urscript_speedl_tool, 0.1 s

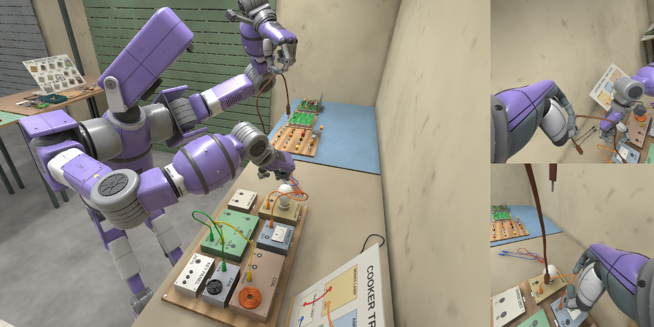R 85 445 687, -11 92 39, 96 0 28, 14, tips 17 27 107, 17 67 108, 6 44 74, -10 40 66. L 92 168 748, 10 97 -20, -61 22 77, 0, tips 17 -39 107, 19 -52 108, 7 -45 63, -10 -43 56. Base. Camera 694, 0 50 86, 100 -1 0

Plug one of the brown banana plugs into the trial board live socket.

speedl(in_tool([0.091, -0.010, 0.048, 0.01, 0.04, 0.00]), a=5) # right
rq_move(219) # right
set_thumb([0.000, 0.000, 0.000]) # right
set_index([0.000, 0.000, 0.000]) # right
set_middle([0.000, 0.000, 0.000]) # right
set_ring([0.000, 0.000, 0.000]) # right
speedl(in_tool([0.000, 0.000, 0.000, 0.00, 0.00, 0.00]), a=5) # left
rq_move(255) # left
set_thumb([0.000, 0.000, 0.000]) # left
set_index([0.000, 0.000, 0.000]) # left
set_middle([0.000, 0.000, 0.000]) # left
set_ring([0.000, 0.000, 0.000]) # left
set_base([0.000, 0.000, 0.00])
